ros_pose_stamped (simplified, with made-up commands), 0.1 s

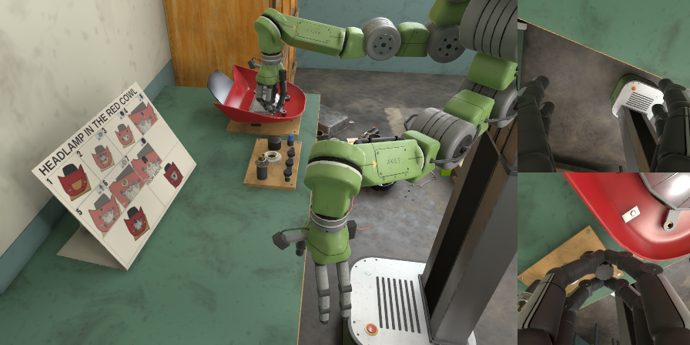R 545 -138 116, -1 1 -100, -52 -85 0, 0, tips 18 -4 146, 18 6 147, -18 5 146, -18 -5 146. L 362 507 125, 0 0 -100, 36 -93 0, 126, tips 18 74 147, 18 -74 147, -18 -74 147, -18 74 147. Base. Camera 386 979 730, 14 -78 -61, -99 -17 -2
right_pose: {position: {x: 0.5452, y: -0.1384, z: 0.1164}, orientation: {x: -0.962, y: 0.272, z: 0.005, w: 0.003}}
right_gripper: {position: 0.0000}
right_thumb: {thumb_x: 0.0183, thumb_y: -0.0038, thumb_z: 0.1464}
right_index: {index_x: 0.0184, index_y: 0.0062, index_z: 0.1468}
right_middle: {middle_x: -0.0184, middle_y: 0.0048, middle_z: 0.1464}
right_ring: {ring_x: -0.0184, ring_y: -0.0053, ring_z: 0.1462}
left_pose: {position: {x: 0.3625, y: 0.5069, z: 0.1248}, orientation: {x: 0.984, y: 0.181, z: 0.001, w: 0.000}}
left_gripper: {position: 0.1261}
left_thumb: {thumb_x: 0.0184, thumb_y: 0.0740, thumb_z: 0.1466}
left_index: {index_x: 0.0184, index_y: -0.0741, index_z: 0.1465}
left_middle: {middle_x: -0.0184, middle_y: -0.0741, middle_z: 0.1465}
left_ring: {ring_x: -0.0184, ring_y: 0.0741, ring_z: 0.1465}
base: {forward: 0.0000, left: 0.0000, turn_left: 0.000}

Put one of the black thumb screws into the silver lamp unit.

right_pose: {position: {x: 0.5938, y: -0.1813, z: 0.1159}, orientation: {x: -0.999, y: 0.036, z: 0.000, w: 0.002}}
right_thumb: {thumb_x: 0.0184, thumb_y: 0.0122, thumb_z: 0.1374}
right_index: {index_x: 0.0184, index_y: -0.0178, index_z: 0.1328}
right_middle: {middle_x: -0.0184, middle_y: -0.0182, middle_z: 0.1334}
right_ring: {ring_x: -0.0184, ring_y: 0.0176, ring_z: 0.1333}
left_pose: {position: {x: 0.3623, y: 0.5069, z: 0.1251}, orientation: {x: 0.983, y: 0.181, z: 0.001, w: 0.000}}
base: {forward: 0.0001, left: 0.0001, turn_left: 0.000}
